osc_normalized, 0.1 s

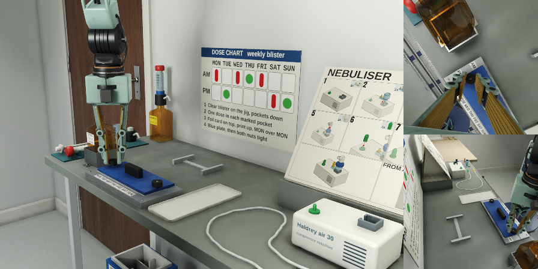R 598 499 62, 0 1 -100, 78 -62 0, 26. Camera 49 -508 408, 65 72 -24, 74 -67 0

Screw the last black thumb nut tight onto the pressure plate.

[0.001, 0.000, 0.000, -0.007, 0.000, -0.254, 0.76]
